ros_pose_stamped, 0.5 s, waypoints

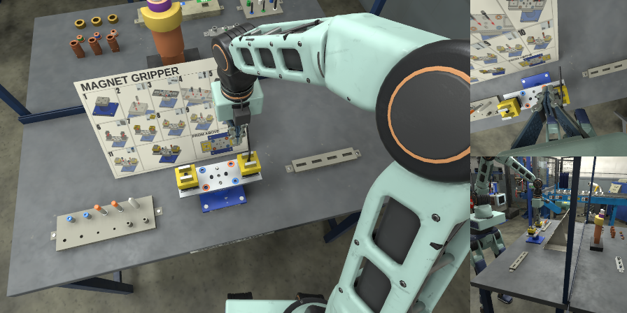R 465 147 193, 0 0 -100, 24 -97 0, 0. Base. Camera 87 145 824, 46 1 -89, 1 -100 0
pose: {position: {x: 0.4654, y: 0.1471, z: 0.1932}, orientation: {x: -0.992, y: -0.123, z: -0.002, w: 0.001}}
gripper: {position: 0.0000}
base: {forward: 0.0000, left: 0.0000, turn_left: 0.000}

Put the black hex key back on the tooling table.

pose: {position: {x: 0.4555, y: 0.1234, z: 0.2092}, orientation: {x: -0.996, y: -0.066, z: 0.058, w: -0.005}}
gripper: {position: 0.0162}
